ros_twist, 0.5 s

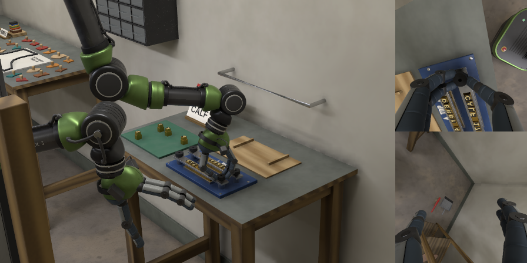R 361 -231 229, 67 -2 -74, 74 -2 67, 126, tips 0 -75 146, 12 74 147, -12 74 147. L 445 305 47, 13 4 -99, -93 -34 -14, 16, tips 0 17 144, 12 -18 146, -12 -15 146. Base. Camera 548 -1251 888, -10 91 -41, 100 9 -4

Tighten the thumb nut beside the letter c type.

right_twist: {linear: {x: 0.001, y: 0.001, z: 0.000}, angular: {x: 0.00, y: 0.00, z: 0.00}}
right_gripper: {position: 0.126}
right_thumb: {thumb_x: 0.000, thumb_y: 0.000, thumb_z: 0.000}
right_index: {index_x: 0.000, index_y: 0.000, index_z: 0.000}
right_middle: {middle_x: 0.000, middle_y: 0.000, middle_z: 0.000}
left_twist: {linear: {x: 0.004, y: 0.002, z: -0.004}, angular: {x: 0.10, y: 0.27, z: -2.14}}
left_gripper: {position: 0.001}
left_thumb: {thumb_x: 0.000, thumb_y: 0.003, thumb_z: 0.001}
left_index: {index_x: 0.000, index_y: 0.000, index_z: 0.000}
left_middle: {middle_x: 0.000, middle_y: 0.000, middle_z: 0.000}
cmd_vel: {linear: {x: 0.000, y: 0.000}, angular: {z: 0.000}}
